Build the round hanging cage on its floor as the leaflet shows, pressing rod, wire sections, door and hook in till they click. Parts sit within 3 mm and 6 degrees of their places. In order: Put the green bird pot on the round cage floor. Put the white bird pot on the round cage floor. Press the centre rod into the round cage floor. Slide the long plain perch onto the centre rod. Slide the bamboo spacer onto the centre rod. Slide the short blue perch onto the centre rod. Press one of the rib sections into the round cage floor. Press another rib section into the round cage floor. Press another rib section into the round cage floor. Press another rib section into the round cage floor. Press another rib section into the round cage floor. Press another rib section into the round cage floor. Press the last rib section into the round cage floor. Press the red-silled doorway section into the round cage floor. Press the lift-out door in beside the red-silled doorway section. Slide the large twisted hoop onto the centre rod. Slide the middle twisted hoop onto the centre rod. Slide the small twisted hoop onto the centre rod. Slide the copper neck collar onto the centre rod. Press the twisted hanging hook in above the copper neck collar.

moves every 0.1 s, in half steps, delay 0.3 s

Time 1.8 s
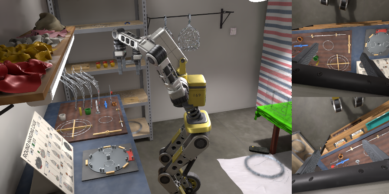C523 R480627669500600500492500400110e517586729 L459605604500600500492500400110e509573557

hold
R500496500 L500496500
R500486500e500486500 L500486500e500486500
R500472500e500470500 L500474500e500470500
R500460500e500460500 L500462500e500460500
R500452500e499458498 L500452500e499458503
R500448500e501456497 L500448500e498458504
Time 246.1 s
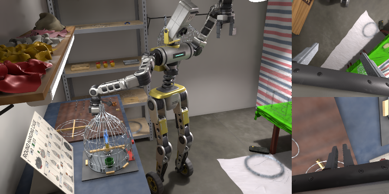C523 R416681580497600492504492400014e489610583 L619569639500600500582500557110e624537710

B555496424
B556496423
B555496425
B552496428
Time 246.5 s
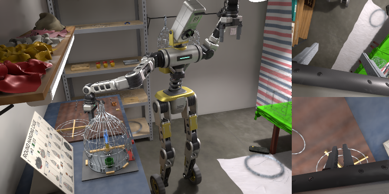C523 R404681590495600493483492402014e476610577 L616569603500600500593500538110e635537673

B547497434
B542498441
R500500500 B536498450
B529499460
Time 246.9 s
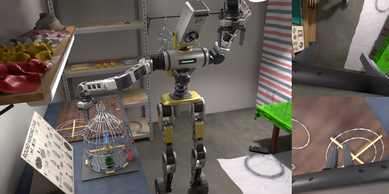C523 R394681601494600494461492408014e462610573 L603569567500600500599500516110e638537631

B521499471
R500498500 B512500482
R502498499 L503498505
hold
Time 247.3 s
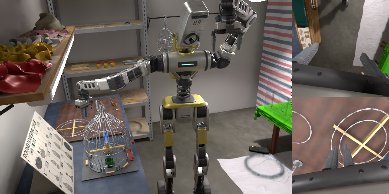C523 R390681610493600495449492415014e451610572 L592569546500600500600500502110e635537602

hold
hold
hold
hold
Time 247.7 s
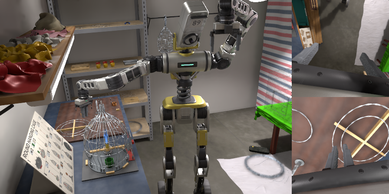C523 R389681611493600495447492416014e450610572 L590569544500600500600500500110e634537597

R500500500
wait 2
R497506518499500498500
R494512538498502497500
R493514548496502498500
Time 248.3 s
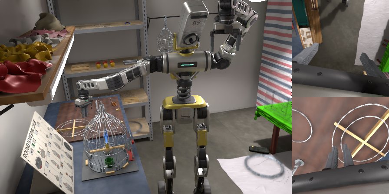C523 R389681611493600495447492416014e450610572 L590569544500600500600500500110e634537597

R494512542496502498500
R496506525
hold
hold
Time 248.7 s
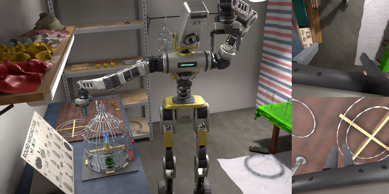C523 R388684619495600493446491416014e445611577 L590569544500600500600500500110e634537597

hold
R498518497
R497534495
R497540495
R498538497
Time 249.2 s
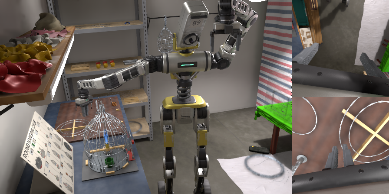C523 R388684621495600493445491417014e443612579 L590569544500600500600500500110e634537597

R499526498
hold
R500502500
R500502500500500500486
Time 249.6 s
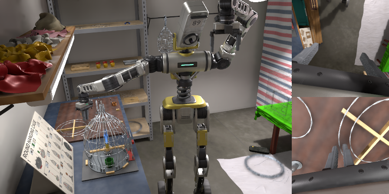C523 R387692620495600493445491417014e443615580 L590569544500600500600500500110e634537597

hold
hold
hold
hold
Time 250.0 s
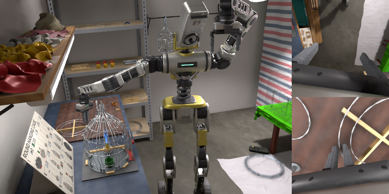C523 R387694620495600493445491417014e443615581 L590569544500600500600500500110e634537597

hold
R501480497
R503458494500498500500
R511434475500496500500
R520418454499494498500
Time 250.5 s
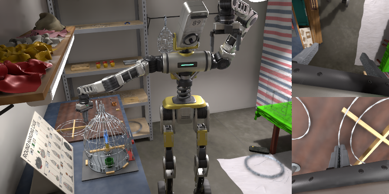C523 R387693620495600493445491417003e443615581 L590569544500600500600500500110e634537597

R527410438499492498500
R532406431500492500500
R533404428500490500500
R531404429500488500500e555452459
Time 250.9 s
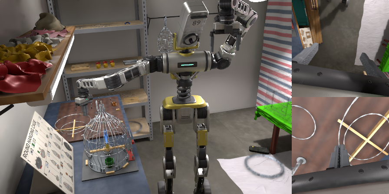C523 R390678613496600493448491415003e447610575 L590569544500600500600500500110e634537597

R531406429499482498500
R531406429499476498500
R534406430500472500500
R534404430500468500500
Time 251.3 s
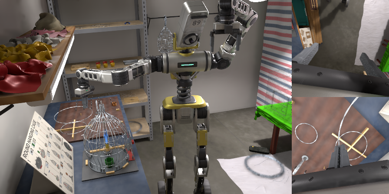C523 R397657597496600492456491411003e459601564 L590569544500600500600500500110e634537597

R531404429499464498500
R531406429499462498500e545430497
R531406429500464500500e547414505
R533404428500464500500e544418512
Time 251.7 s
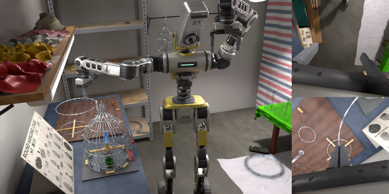C523 R404636582498600492477492403003e470592558 L590569544500600500600500500110e634537597

R533416426500462500500e539428517
R537432419499458498500e537442516
R542460404498450501500e535470505
R546488395498444501500e532494495
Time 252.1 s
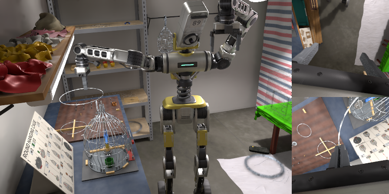C523 R411615566501600492505492400003e480576559 L590569544500600500600500500110e634537597

R546506400500446500500e525508491
R539510415499452498500e516510491
R522508450497472499500e509506495
R507504484
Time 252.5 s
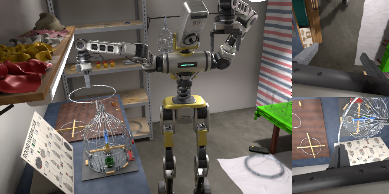C523 R421608545503600493542492410003e488569561 L590569544500600500600500500110e634537597

hold
hold
hold
R500500500
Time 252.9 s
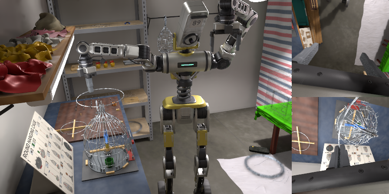C523 R425610536505600493557491418003e490570559 L590569544500600500600500500110e634537597

R500506500
R500518500503500501500
R500538500
R500562500504498502500
R498582501505500504500
R498590501506500506500e518544483
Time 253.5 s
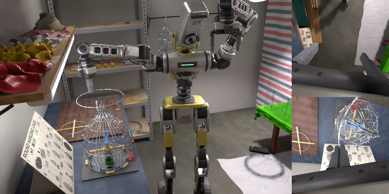C523 R425611537505600493557492418003e490571559 L590569544500600500600500500110e634537597

R500592500506500506500e514542485
R500590500506500506500
R500580500505500504500
R498566501504500502500
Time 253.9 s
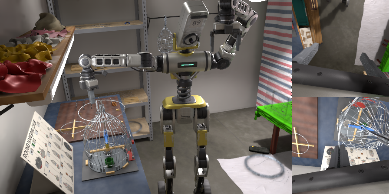C523 R424628537502600497557496418003e493580555 L590569544500600500600500500110e634537597

R500548500
R501530502
R501516502
R500506500
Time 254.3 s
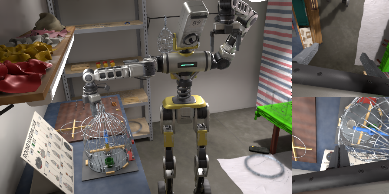C523 R424645537499600501557501418003e495589552 L590569544500600500600500500110e634537597

hold
hold
hold
hold
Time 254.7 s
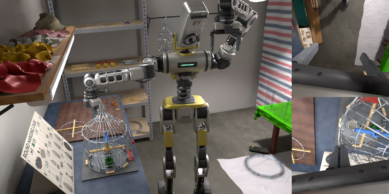C523 R424650537499600501557501418003e496592552 L590569544500600500600500500110e634537597

R500500500500500500510
R500500500500500500506
R500500500
R500496500
R499490503
R495476512500506500500
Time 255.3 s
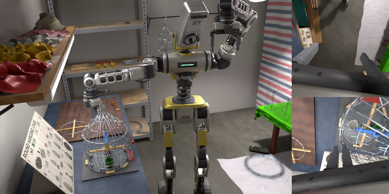C523 R424650537498600501557502418007e496592552 L590569544500600500600500500110e634537597

R487472526499516498507
R473496553496534498500
R459526577496550498500e464498505
R452546590494558497500e455510505
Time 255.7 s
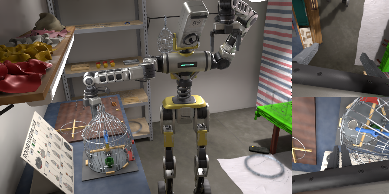C523 R424647538499600501556501417007e495591552 L590569544500600500600500500110e634537597

R449552596492560498500e442518508
R448554599493560500500e435522512
R447552597495558499500e436518516
R449552596496552500500
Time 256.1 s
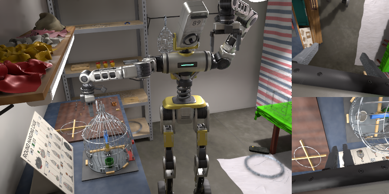C523 R416651553500600497525497403014e488590553 L590569544500600500600500500110e634537597

R448552599497546502500
R448552599498536501500
R448552599500528500500
R450554598500524500500
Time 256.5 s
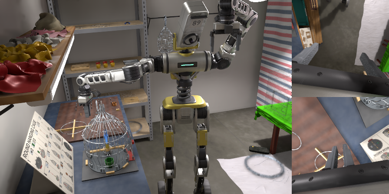C523 R405662574499600492482492402014e473595557 L590569544500600500600500500110e634537597

R450552598500524500500
R453548591501522502500
R458542579501518502500e442520559
R470530556501514502500 Le500500500
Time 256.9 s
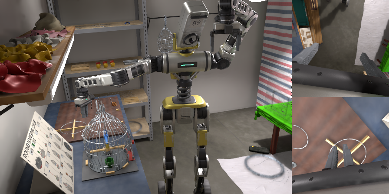C523 R394674596497600492459492409014e456602566 L590569544500600500600500500110e634537597

R483518535500508500500
R493508516500504500500
hold
hold
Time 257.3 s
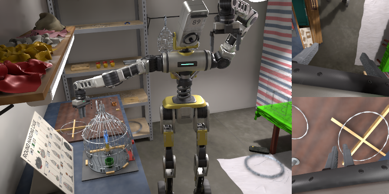C523 R385683613496600493447492416014e444607578 L590569544500600500600500500110e634537597

R499516498
R496534498
R495542496
R498538497
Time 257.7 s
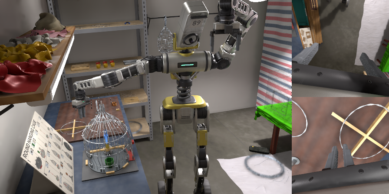C523 R384684615496600493445492417014e443608579 L590569544500600500600500500110e634537597

R501524497
R500510500
hold
R499502498
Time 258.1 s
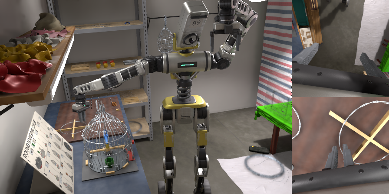C523 R383692614496600493445492417014e442612581 L590569544500600500600500500110e634537597

R499502498500500500486
R500500500
hold
hold
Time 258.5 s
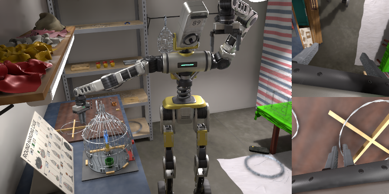C523 R383694614496600493445492417014e442612581 L590569544500600500600500500110e634537597

hold
hold
R501480497e503484494
R503456494498498501500e506472487
R515436473500490500500
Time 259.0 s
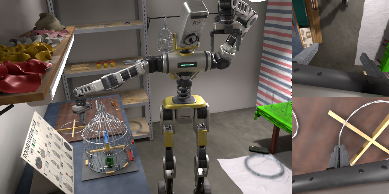C523 R383694614496600493445492417003e442612581 L590569544500600500600500500110e634537597

R526422453500482500500
R535412436500478500500
R538410430500476500500
R539410427500474500500
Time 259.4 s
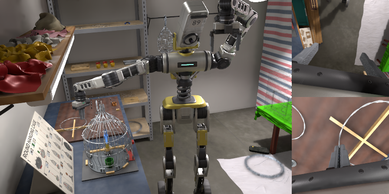C523 R385683610496600493450491414003e444608578 L590569544500600500600500500110e634537597

R541408426499474498500
R541408426501474497500e559452466
R539410427500474500500e556454473
R540410429500474500500e556458477
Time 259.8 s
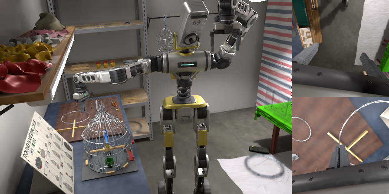C523 R393663595496600492467491406003e456599566 L590569544500600500600500500110e634537597

R540408429500474500500e555458483
R539408427499474498500e551456489
R539410427499474498500e547458494
R539410427500474500500e545460497
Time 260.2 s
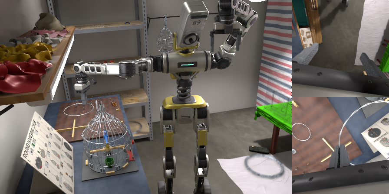C523 R402643579498600492486491401003e469589559 L590569544500600500600500500110e634537597

R541410426500474500500e539462500
R541412426499472498500e536444511
R541420423499470498500e534442515
R547446413500460500500e532468507
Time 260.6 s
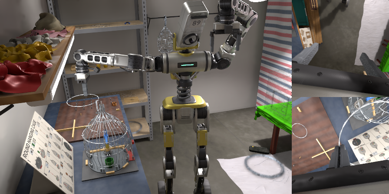C523 R411623563500600492505492401003e480580558 L590569544500600500600500500110e634537597

R553476403500450500500e531492498
R553500403500448500500e527504494
R545510417497452499500
R526508453497470499500
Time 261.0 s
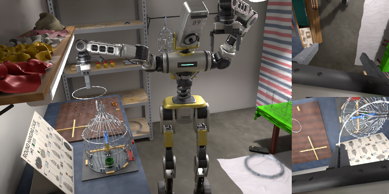C523 R421608545503600492532492406003e488571559 L590569544500600500600500500110e634537597

hold
R500500500
hold
R500502500
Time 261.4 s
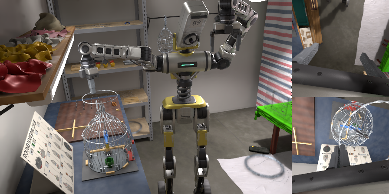C523 R429609531505600493557491419003e492572558 L590569544500600500600500500110e634537597

R500514500
R500530500503500501500
R500554500506500503500
R502576499507500505500
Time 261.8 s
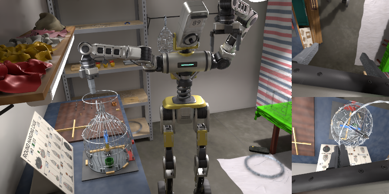C523 R429610531505600492557491418003e492572558 L590569544500600500600500500110e634537597

R503588498507500505500
R503588498507500505500e517544486
R502578499505500504500
R500560500502500503500
